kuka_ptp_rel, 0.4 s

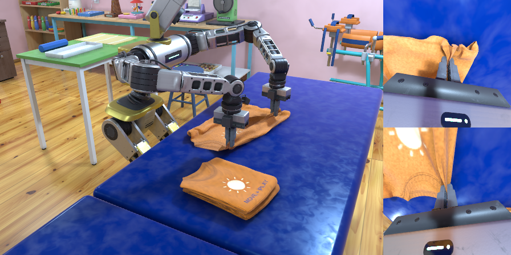R joints 102 40 -110 98 -82 77 -39, 464 -181 37, 0 0 -100, 100 7 0, 4. L joints 104 37 -118 90 102 -71 -52, 492 196 16, 0 0 -100, 99 -16 0, 5. Torso joints 230. Base. Camera 924 -1173 615, -48 77 -43, 85 52 -1

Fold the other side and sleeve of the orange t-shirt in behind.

R: PTP_REL {A1 1.29, A2 0.48, A3 0.50, A4 0.87, A5 -0.21, A6 0.53, A7 1.24}
R: GRIP(4.8)
L: PTP_REL {A1 2.90, A2 0.07, A3 -0.41, A4 1.02, A5 0.95, A6 -1.06, A7 1.24}
L: GRIP(6.0)
